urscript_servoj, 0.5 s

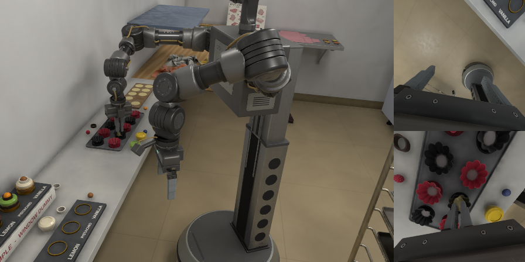R joints 90 24 -110 93 -70 -1 59, 533 -191 896, 0 0 -100, -99 -17 0, 8. L joints -46 132 29 109 -58 18 140, 474 442 1045, 0 0 -100, 0 -100 0, 110. Torso joints 786. Base. Camera 673 1217 1644, -30 -83 -47, -95 31 6
servoj([1.5707, 0.4170, -1.9136, 1.6226, -1.2243, -0.0148, 1.0293]) # right
rq_move(237) # right
servoj([-0.7982, 2.2958, 0.5024, 1.9005, -1.0086, 0.3220, 2.4505]) # left
rq_move(0) # left
set_torso([0.786])
set_base([0.000, 0.000, 0.0000])

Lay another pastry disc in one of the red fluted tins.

servoj([1.6397, 0.6907, -1.9465, 1.8428, -1.2343, -0.0330, 0.9627]) # right
rq_move(214) # right
servoj([-0.7975, 2.2948, 0.5011, 1.8984, -1.0086, 0.3233, 2.4476]) # left
set_base([0.000, 0.000, 0.0001])
